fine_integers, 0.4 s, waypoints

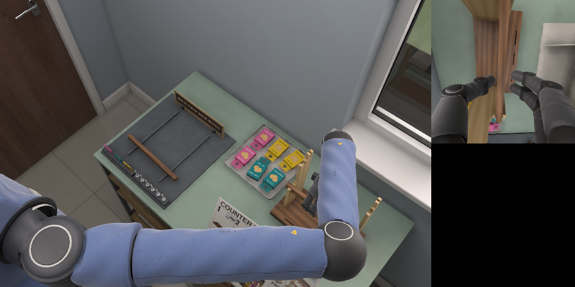R 712 -619 199, -6 2 -100, -97 22 7, 30, tips 0 -27 177, 15 25 178, -15 25 178. Base. Camera 18 -694 1620, 43 31 -85, 52 -85 -4
71175,-61916,19866,19401,-24174,-809,2985,0,-2712,17651,1517,2516,17792,-1517,2529,17823,0,0,0

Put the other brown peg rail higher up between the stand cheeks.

65331,-47032,23686,19264,-24193,-826,3038,0,-2690,17648,1517,2507,17788,-1517,2519,17819,0,-5,0
